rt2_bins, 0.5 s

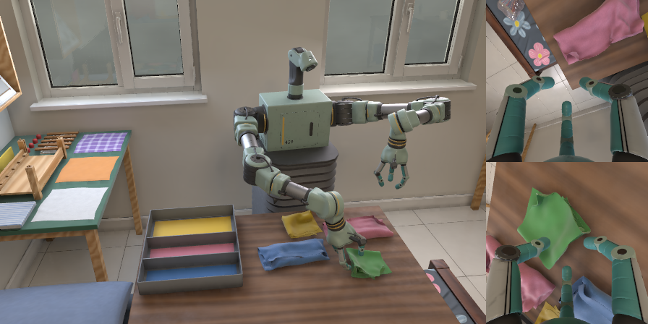R 626 29 45, 2 39 -92, -4 -92 -39, 60, tips 0 -38 146, 33 19 147, -33 19 147. L 420 258 189, 0 0 -100, -1 -100 0, 46, tips 0 31 147, 27 -15 147, -27 -16 147. Base. Camera 1616 -492 973, -87 15 -47, 17 98 -2

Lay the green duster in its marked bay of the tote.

0 128 132 118 128 128 128 148 128 128 128 128 128 128 128 128 128 128 128 128 128 128 128 172 128 128 128 128 128 128 128 128 128 128 128 128
